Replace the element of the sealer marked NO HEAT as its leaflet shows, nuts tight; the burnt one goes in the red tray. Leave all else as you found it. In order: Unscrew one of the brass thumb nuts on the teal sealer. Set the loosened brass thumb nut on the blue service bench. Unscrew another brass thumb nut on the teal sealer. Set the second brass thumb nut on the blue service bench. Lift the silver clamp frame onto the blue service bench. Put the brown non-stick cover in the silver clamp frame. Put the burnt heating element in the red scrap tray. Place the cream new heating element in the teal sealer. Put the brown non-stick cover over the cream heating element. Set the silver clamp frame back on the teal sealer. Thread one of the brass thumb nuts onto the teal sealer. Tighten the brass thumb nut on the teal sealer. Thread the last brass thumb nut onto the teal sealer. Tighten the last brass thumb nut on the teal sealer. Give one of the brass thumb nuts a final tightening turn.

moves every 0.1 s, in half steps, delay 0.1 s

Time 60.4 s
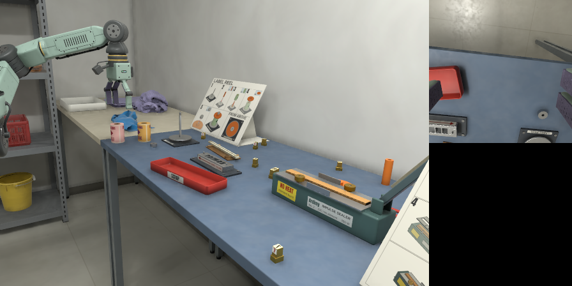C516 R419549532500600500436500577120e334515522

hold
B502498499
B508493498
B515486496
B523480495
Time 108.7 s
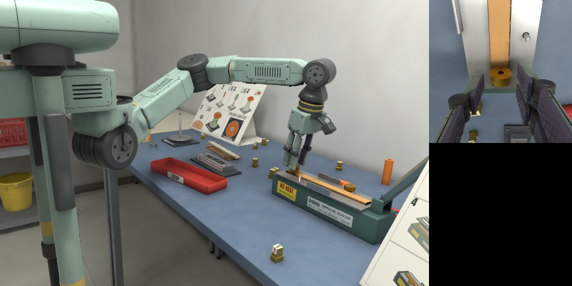C516 R559573467486596522416500445038e490516496

R502506497530500519500
R502508497532500520500
R502508497532500520500
R502508497529500518500e540496445
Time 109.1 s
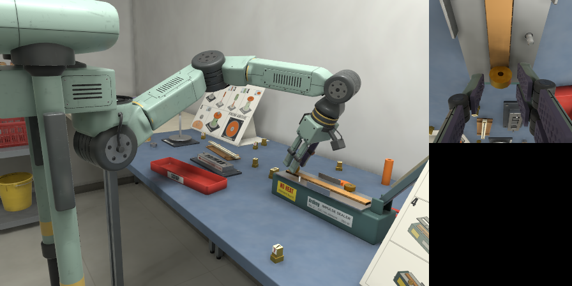C516 R559575466471585543416500445038e501516485

R501508498524500515500e529486447
R500506500519500512500e519484455
R500504500510500506500
hold
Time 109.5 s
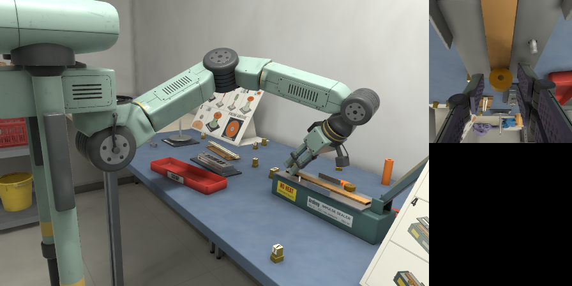C516 R560576466462573557417500445038e506514476

hold
hold
R500500500500500500483
hold
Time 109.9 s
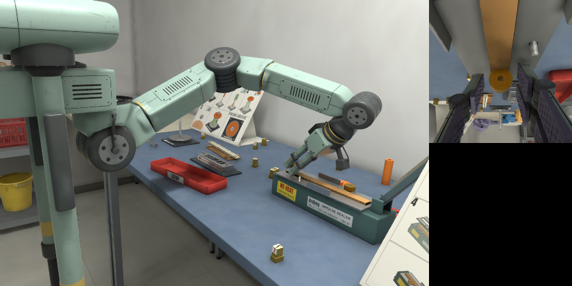C516 R560576466462573557417500445037e506514476

hold
hold
hold
hold
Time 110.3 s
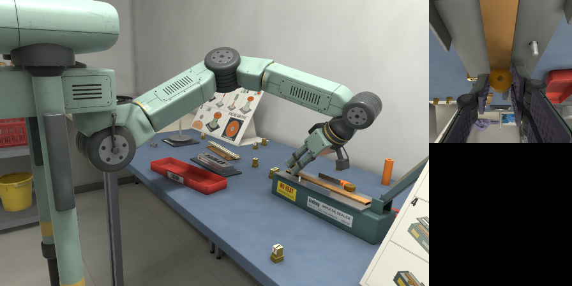C516 R560576466462573557417500445025e506514476

R500500500500500500495
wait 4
R500490500492502495500
R496480502483502489500
R490474508478500486500
R484476514473498483500e446484556
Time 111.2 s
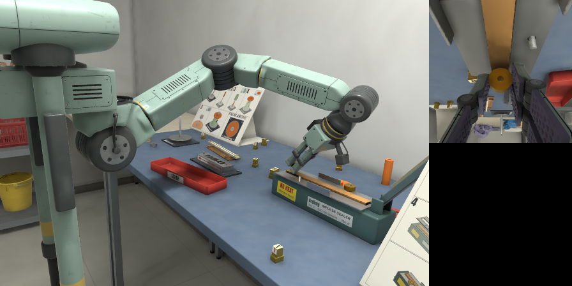C516 R559574466467579551416500446025e501510481

R475484520471498482500e438502575
R468490525471500482500e433516583
R466492528471500482500e427524582
R465494530472500485500e422524574
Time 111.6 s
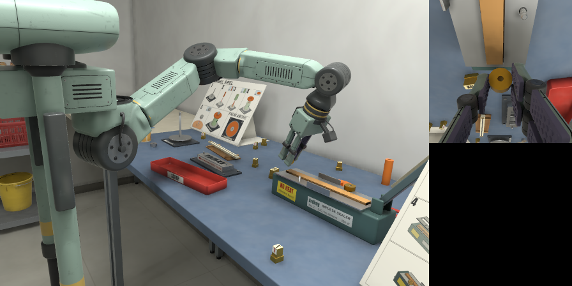C516 R553570471480592532416501446025e485512498

R464496531472500485500
R461500532471500482500
R459504535471500482500
R458508540471498482500
